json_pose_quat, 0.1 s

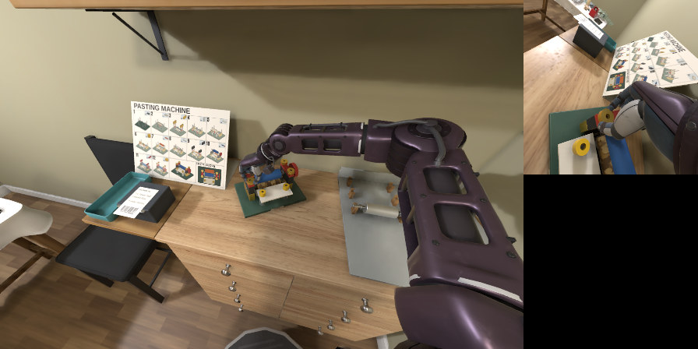R 550 -45 113, 0 1 -100, 57 82 1, 11, tips 14 23 104, 14 55 105, 5 37 53, -8 35 47, -18 35 43. Base. Camera 133 -15 524, 72 -12 -68, -16 -99 0
{"arm": {"position": [0.550, -0.045, 0.113], "rotation": [0.000, -0.297, -0.955, -0.003], "gripper": 0.011, "thumb": [0.014, 0.023, 0.104], "index": [0.014, 0.055, 0.105], "middle": [0.005, 0.037, 0.053], "ring": [-0.008, 0.035, 0.047], "little": [-0.018, 0.035, 0.043]}, "base": [0.000, 0.000, 0.000]}

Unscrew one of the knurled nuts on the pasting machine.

{"arm": {"position": [0.550, -0.044, 0.114], "gripper": 0.000, "thumb": [0.015, 0.023, 0.104], "middle": [0.005, 0.037, 0.054], "ring": [-0.008, 0.035, 0.048]}}
